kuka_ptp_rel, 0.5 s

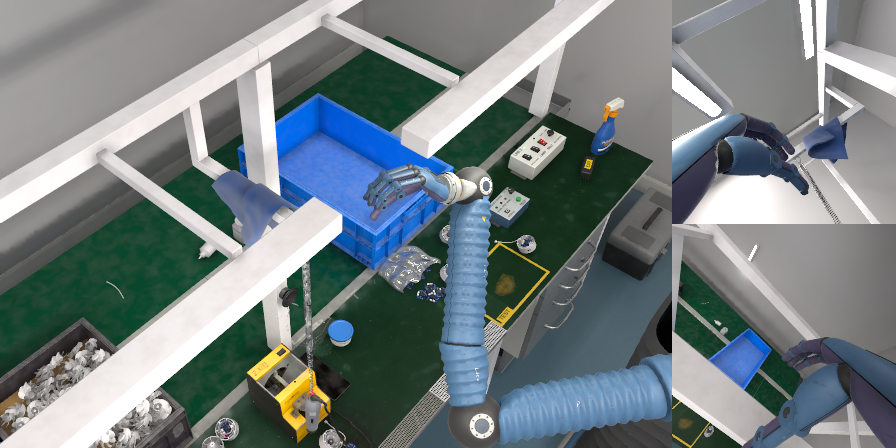R joints 154 0 -111 27 -60 104 -154, 634 -12 1822, 0 0 -100, 100 0 0, 116, tips 15 -27 139, 23 111 142, 6 111 142, -11 111 137. L joints 78 53 -41 109 -35 -99 41, 693 582 1506, 33 91 -25, -9 -23 -97, 38, tips 14 -15 144, 23 -68 142, 6 -68 143, -11 -68 138. Torso joints 381. Camera 85 1394 2543, 45 -51 -73, -75 -66 0

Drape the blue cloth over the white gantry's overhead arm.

R: PTP_REL {A1 0.03, A2 0.04, A3 0.01, A4 0.12, A5 0.00, A6 -0.02, A7 0.06}
L: PTP_REL {A1 -0.15, A2 0.00, A3 0.00, A4 0.30, A5 -0.10, A6 -0.24, A7 -0.04}
L: GRIP(37.5)
